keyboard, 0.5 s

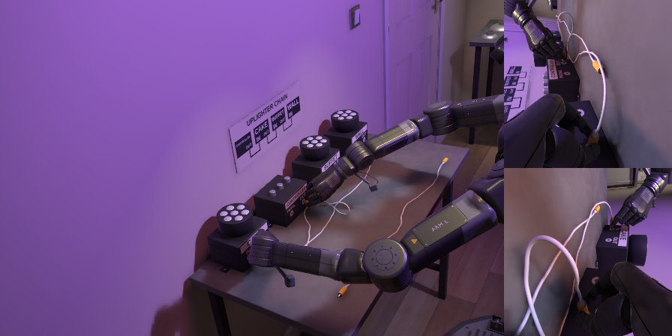R 64 921 1391, -59 69 42, -58 0 -81, 2, tips 15 36 124, 16 60 126, 7 45 63, -10 43 57, -22 42 51. L -122 921 1135, -57 70 43, -60 0 -80, 2, tips 16 -36 124, 16 -60 126, 7 -45 63, -10 -43 56, -22 -42 52. Base. Camera 962, -7 48 87, 99 14 0

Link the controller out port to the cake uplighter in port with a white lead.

R> a4 w6 x1 thumb 0 3 0 index 1 -3 -2 ring 0 0 -1 L> a2 r1 w2 x1 thumb 0 -5 -2 index 1 5 -2 little 0 0 -1
